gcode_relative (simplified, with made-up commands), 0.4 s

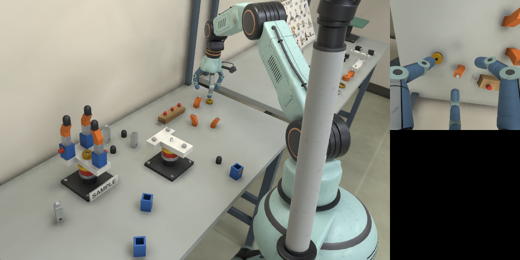R 502 -348 890, -1 1 -100, 32 95 0, 76, tips 0 -46 147, 40 23 147, -40 23 146. Base. Camera -167 821 1609, 43 -70 -57, -81 -58 11

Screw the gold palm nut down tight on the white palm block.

G91 G1 X9.0 Y-41.8 Z-35.2 A0.0 B0.0 C8.6 S76.4
